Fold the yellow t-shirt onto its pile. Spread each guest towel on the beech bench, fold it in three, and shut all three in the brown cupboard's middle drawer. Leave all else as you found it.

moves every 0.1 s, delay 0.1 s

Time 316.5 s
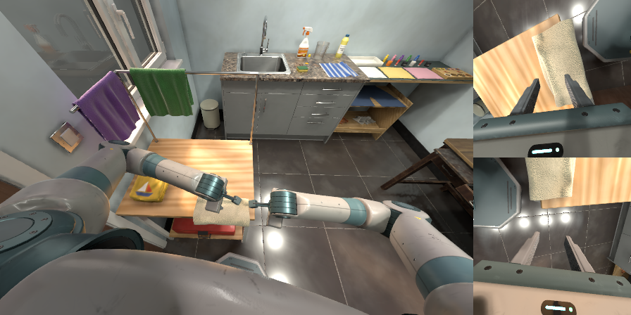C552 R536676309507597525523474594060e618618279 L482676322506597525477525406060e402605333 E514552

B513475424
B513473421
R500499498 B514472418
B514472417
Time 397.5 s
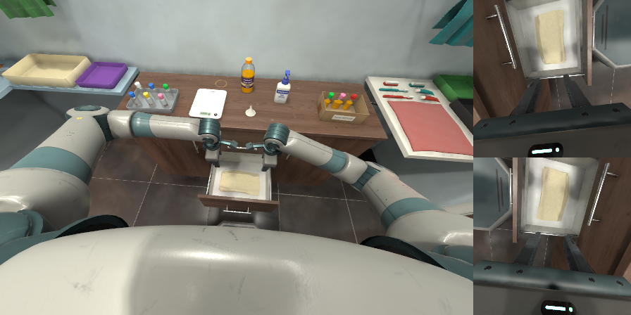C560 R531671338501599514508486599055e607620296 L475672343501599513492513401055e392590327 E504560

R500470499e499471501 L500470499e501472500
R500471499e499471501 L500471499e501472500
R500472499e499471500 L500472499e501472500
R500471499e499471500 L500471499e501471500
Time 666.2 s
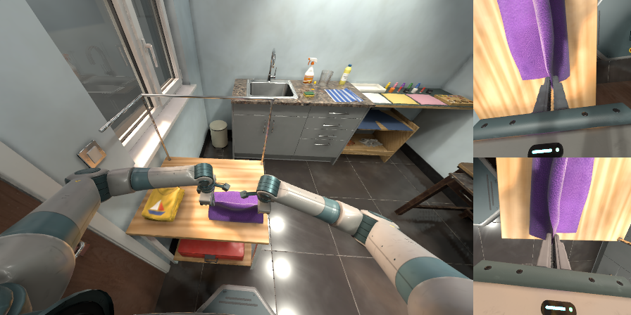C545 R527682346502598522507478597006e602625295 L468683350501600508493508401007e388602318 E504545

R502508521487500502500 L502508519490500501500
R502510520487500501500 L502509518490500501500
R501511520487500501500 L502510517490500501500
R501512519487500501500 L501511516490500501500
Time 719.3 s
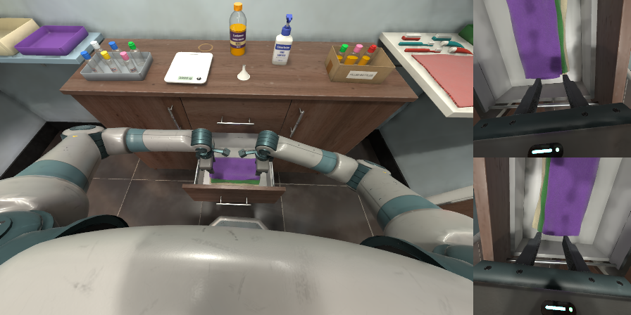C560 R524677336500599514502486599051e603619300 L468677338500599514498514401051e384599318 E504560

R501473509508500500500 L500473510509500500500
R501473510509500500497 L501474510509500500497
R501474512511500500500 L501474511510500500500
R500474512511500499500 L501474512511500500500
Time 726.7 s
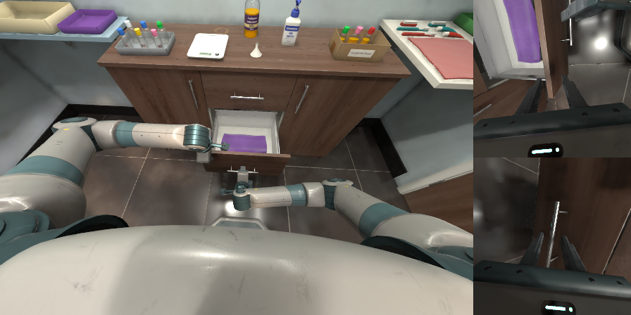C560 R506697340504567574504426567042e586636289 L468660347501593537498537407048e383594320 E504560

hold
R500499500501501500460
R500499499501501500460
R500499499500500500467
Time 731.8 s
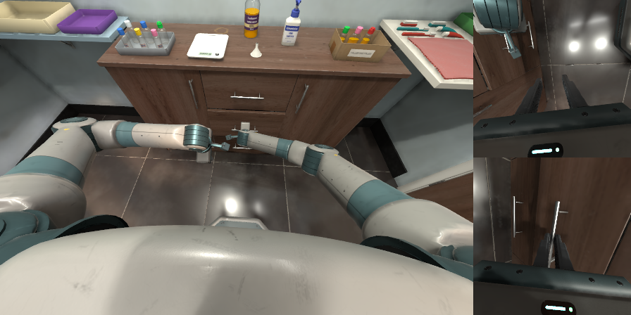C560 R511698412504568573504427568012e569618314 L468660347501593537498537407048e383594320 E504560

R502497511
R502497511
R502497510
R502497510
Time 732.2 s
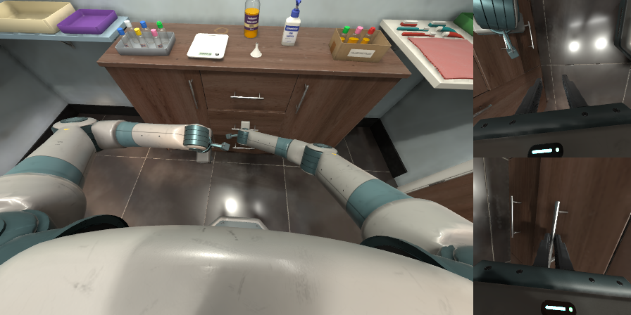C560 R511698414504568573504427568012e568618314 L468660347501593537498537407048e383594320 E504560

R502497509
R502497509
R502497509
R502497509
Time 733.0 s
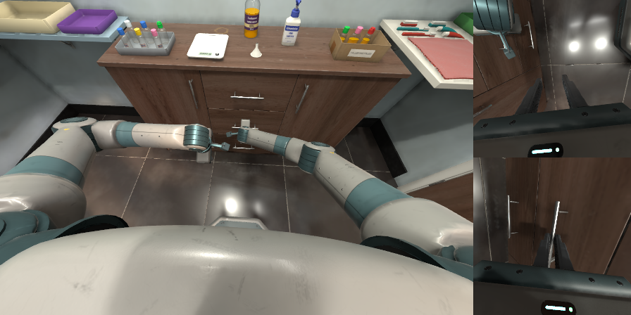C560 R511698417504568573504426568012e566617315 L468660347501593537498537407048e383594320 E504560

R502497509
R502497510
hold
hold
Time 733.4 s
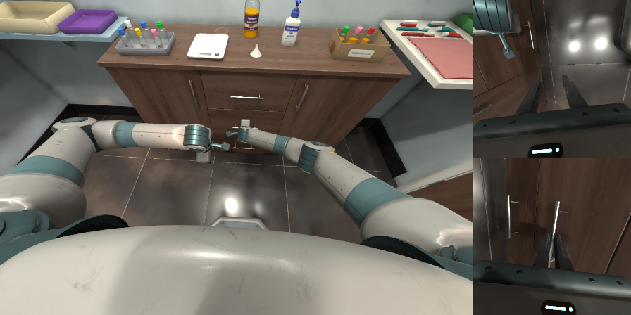C560 R511698417504568573504427568012e565617315 L468660347501593537498537407048e383594320 E504560

R500499500500500500500
R501498500501500500500
hold
hold
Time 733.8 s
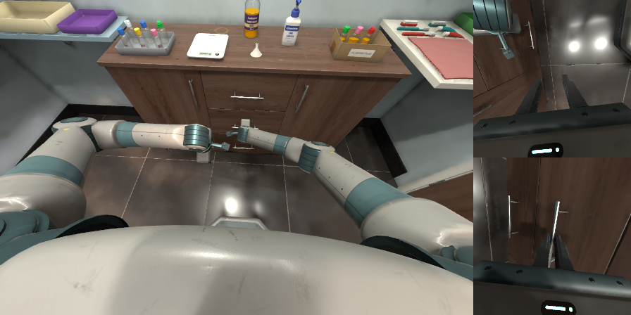C560 R511698416505568573504427568012e566617315 L468660347501593537498537407048e383594320 E504560

hold
hold
R501498501502500500528
R501497501
R501498499502500500500
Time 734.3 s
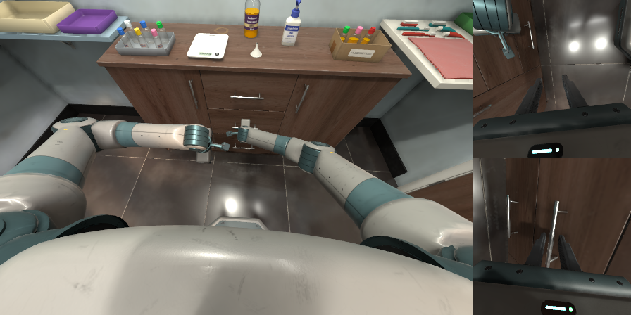C560 R511697417505568574504426567040e566617315 L468660347501593537498537407048e383594320 E504560

hold
L500499499500500500505
R500496497
R500493493 L501499499500500500506
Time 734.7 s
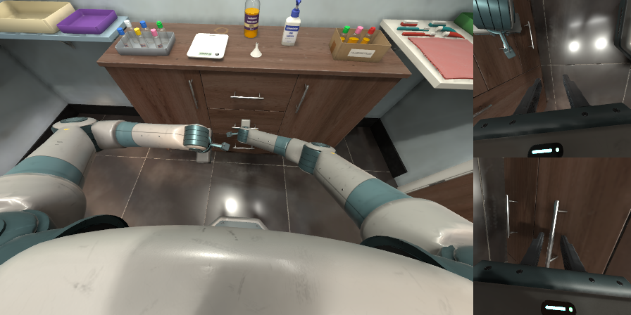C560 R511697417505567574504426567040e566617314 L468660346501593537498537407053e383594320 E504560

R500488487501500500500
R499483482501500500504 L501499499500500500505
R499479477
R498476472501500500510 L500499500500500500504
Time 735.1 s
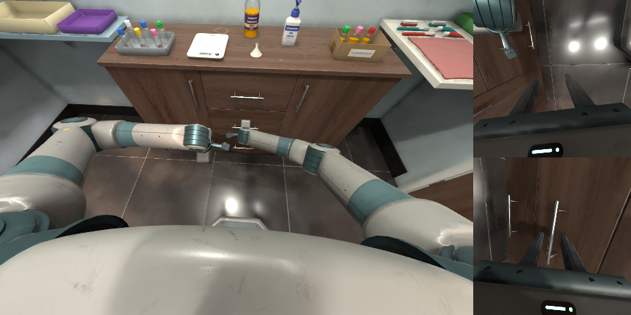C560 R511693412504566575504425566044e571618313 L468660346501593537498537407063e383594320 E504560

R501475469500500500500
R503475467498500500507 L500499500500500500505
R507476467497500500500e528494497
R509477466496500501507 L501499499500500500505
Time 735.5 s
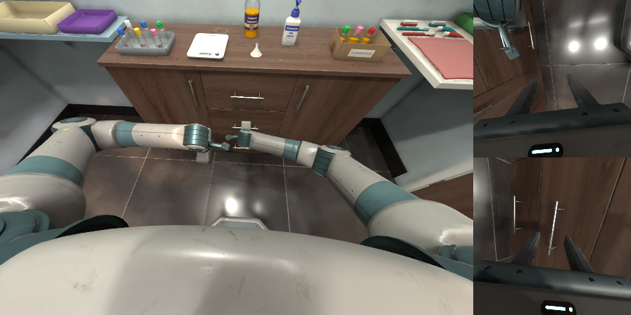C560 R511686403504567574504426567058e578618312 L468660347501593537498537407072e383594320 E504560

R512477465495500501500
R514477465495500500507 L501499499500500500505
R515478465494500500500
R515479465494500500505 L500499499501500500504
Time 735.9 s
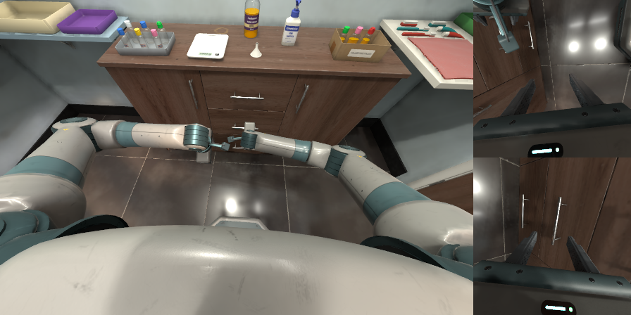C560 R515679393504570571504429570072e587616311 L468660347501593537498537407082e383594320 E504560

R516480466493500500500
R517481466493500500506 L500499499500500501505
R517481466492500500500
R518481466492500501505e524489497 L501499500500500500505
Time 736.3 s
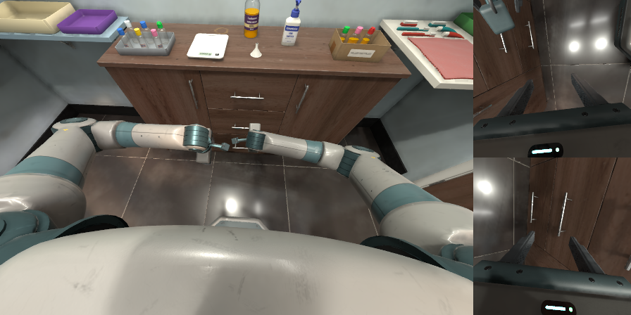C560 R520673382504575566504434575083e596614309 L468660347501593537498537407091e383595320 E504560

R518481465492500501500
R519482465491500500506 L500499500500500500504
R520483465491500500500 L500499499
R522484465491500500504
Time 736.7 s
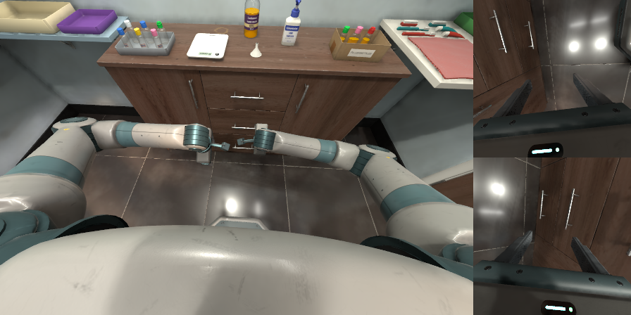C560 R526666370503581558505442581094e606610307 L468660347501593537498537407100e383594320 E504560

R521485467492500500500
R520486471493500500500
R516489476494500500500
R512492482495500500500
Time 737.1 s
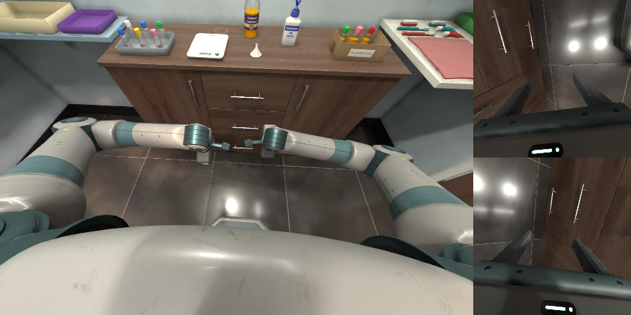C560 R532663361503585552505448585098e611608305 L468660347501593537498537407100e383594320 E504560

R509495488
hold
R502498497
hold
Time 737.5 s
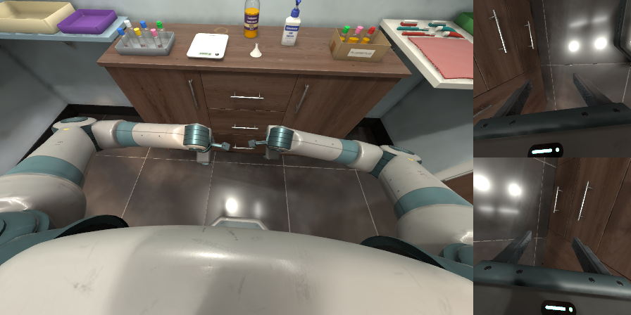C560 R534661358503587549505451587098e615606303 L468660347501593537498537407100e383594320 E504560

hold
hold
hold
hold
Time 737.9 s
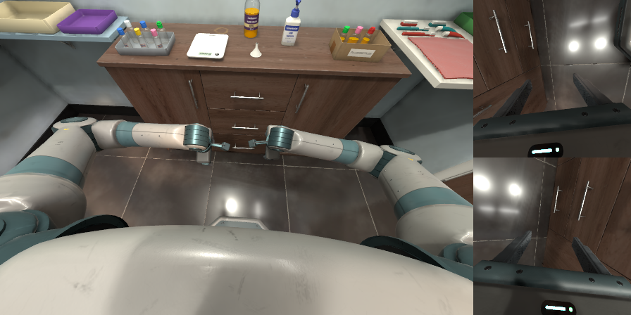C560 R534661357503587549505451587098e615606304 L468660347501593537498537407100e383594320 E504560

hold
hold
hold
hold
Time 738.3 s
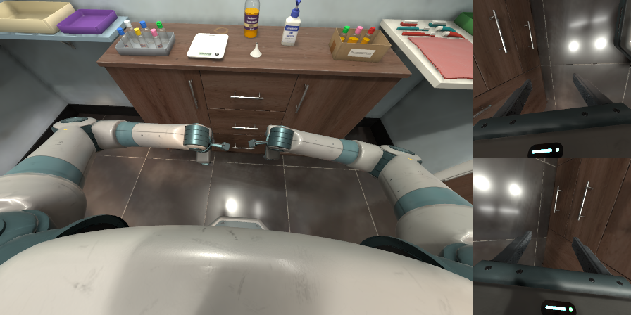C560 R534661357503587549505451587098e615606304 L468660347501593537498537407100e383594320 E504560

done
